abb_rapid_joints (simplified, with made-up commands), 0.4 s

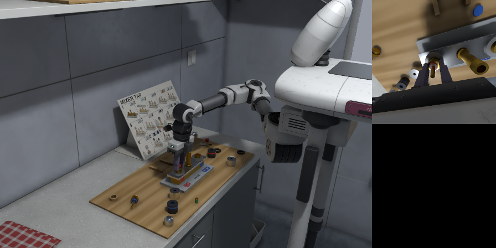R joints 54 103 -86 128 -79 82 76, 618 79 95, 4 4 -100, -4 -100 -4, 25. Torso joints 596. Base. Camera -73 1123 801, 49 -78 -39, -84 -55 3
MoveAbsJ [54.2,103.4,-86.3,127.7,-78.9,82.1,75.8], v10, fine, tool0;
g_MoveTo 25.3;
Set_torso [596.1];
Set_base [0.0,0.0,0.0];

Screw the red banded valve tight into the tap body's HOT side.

MoveAbsJ [54.7,107.4,-88.4,127.7,-77.4,76.7,130.7], v40, fine, tool0;
g_MoveTo 0.3;
Set_base [0.0,-0.1,0.0];
